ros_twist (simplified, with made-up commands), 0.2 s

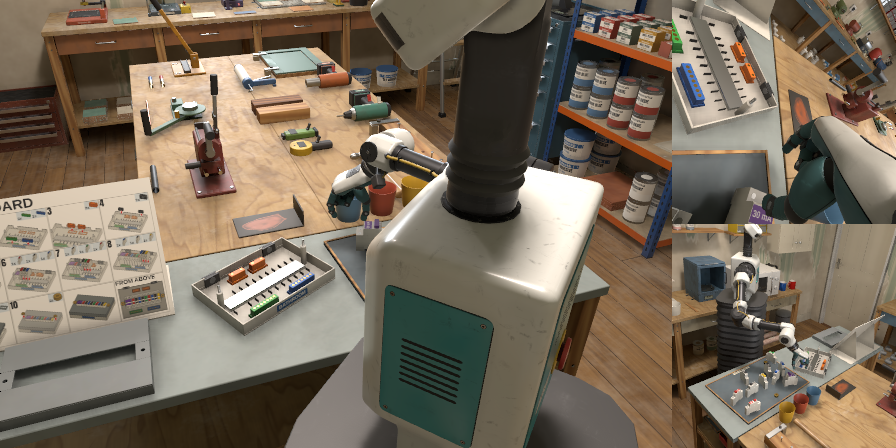R 454 -582 110, 4 -14 -99, 95 32 -1, 37, tips 15 11 124, 15 83 125, 6 44 74, -10 41 66, -21 39 59. Base. Camera -123 424 812, 44 -72 -53, -86 -52 -1

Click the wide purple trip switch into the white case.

twist: {linear: {x: -0.138, y: -0.107, z: 0.006}, angular: {x: 0.35, y: 0.16, z: 0.47}}
gripper: {position: 0.037}
thumb: {thumb_x: 0.000, thumb_y: 0.000, thumb_z: 0.000}
index: {index_x: 0.000, index_y: 0.000, index_z: 0.000}
middle: {middle_x: 0.000, middle_y: 0.000, middle_z: 0.000}
ring: {ring_x: 0.000, ring_y: 0.000, ring_z: 0.000}
little: {little_x: 0.000, little_y: 0.000, little_z: 0.000}
cmd_vel: {linear: {x: 0.000, y: 0.000}, angular: {z: 0.00}}
